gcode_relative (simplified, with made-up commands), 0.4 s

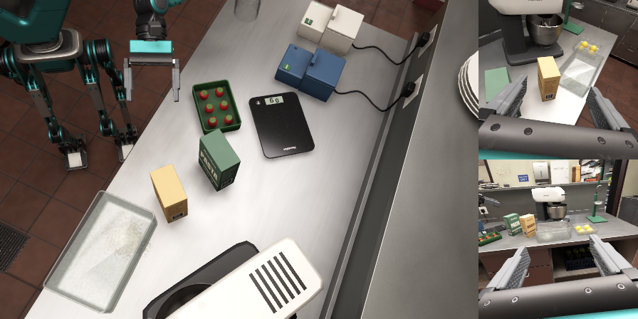R 371 -337 289, 69 73 -7, 73 -68 12, 94. L 461 316 293, 88 -14 -45, -17 -99 -2, 94. Camera 938 316 1051, -35 20 -92, 22 97 12

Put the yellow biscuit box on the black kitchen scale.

T2 G91 G1 X62.2 Y-4.1 Z-41.7 A0.4 B7.4 C10.9 S94.0
